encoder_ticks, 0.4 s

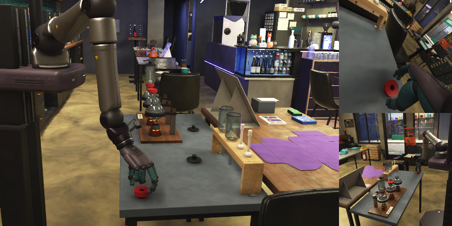R joints 40 71 2 104 -9 -31 -2, 455 -268 41, 0 0 -100, 88 -48 0, 61, tips 15 9 125, 24 85 126, 7 85 126, -10 40 66, -22 39 59. Torso joints 825. Base. Camera 597 -1229 544, -6 96 -26, 100 7 3
2506,2850,2074,3227,1945,1697,2021,61,15,9,125,24,85,126,7,85,126,-10,40,66,-22,39,59,825,0,0,2048

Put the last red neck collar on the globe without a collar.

2501,2884,2071,3204,1950,1684,2019,61,15,9,125,24,86,126,7,85,126,-10,40,66,-21,39,59,825,0,0,2048
